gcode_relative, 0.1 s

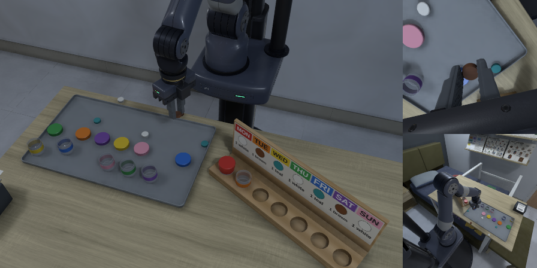R 419 -34 124, 1 0 -100, -90 43 0, 21. Base. Camera 1118 302 871, -63 -24 -74, -34 94 -1

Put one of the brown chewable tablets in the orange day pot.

G91 G1 X6.2 Y13.6 Z0.6 A0.0 B0.2 C3.6 S17.6
